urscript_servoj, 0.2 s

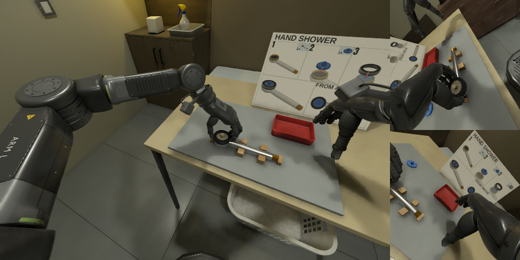R joints 100 59 -64 122 70 -93 58, 490 -232 140, 0 0 -100, 100 0 0, 96, tips 15 -12 123, 21 106 124, 4 106 125, -13 107 122, -28 104 102. L joints 108 31 -97 88 121 -58 -41, 520 28 48, -1 0 -100, 1 100 0, 53, tips 15 -14 125, 22 -82 126, 4 -82 126, -12 -76 122, -28 -78 109. Torso joints 169. Base. Camera 171 21 430, 67 20 -71, 23 -97 -4
servoj([1.7373, 1.0223, -1.1256, 2.1224, 1.2184, -1.6239, 1.0153]) # right
rq_move(0) # right
set_thumb([0.015, -0.012, 0.123]) # right
set_index([0.021, 0.106, 0.124]) # right
set_middle([0.004, 0.106, 0.125]) # right
set_ring([-0.013, 0.107, 0.122]) # right
set_little([-0.028, 0.104, 0.102]) # right
servoj([1.8913, 0.5344, -1.6899, 1.5283, 2.1057, -1.0140, -0.7240]) # left
rq_move(115) # left
set_thumb([0.015, -0.014, 0.125]) # left
set_index([0.022, -0.082, 0.126]) # left
set_middle([0.004, -0.082, 0.126]) # left
set_ring([-0.012, -0.076, 0.122]) # left
set_little([-0.028, -0.078, 0.109]) # left
set_torso([0.169])
set_base([0.000, 0.000, 0.0000])

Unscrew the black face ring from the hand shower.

servoj([1.7364, 1.0216, -1.1268, 2.1211, 1.2170, -1.6235, 1.0148]) # right
servoj([2.0364, 0.5749, -1.8738, 1.7092, 1.9012, -0.7595, -0.1892]) # left
rq_move(155) # left
set_thumb([0.018, -0.034, 0.121]) # left
set_index([0.020, -0.069, 0.124]) # left
set_middle([0.004, -0.074, 0.125]) # left
set_base([0.000, 0.000, 0.0001])
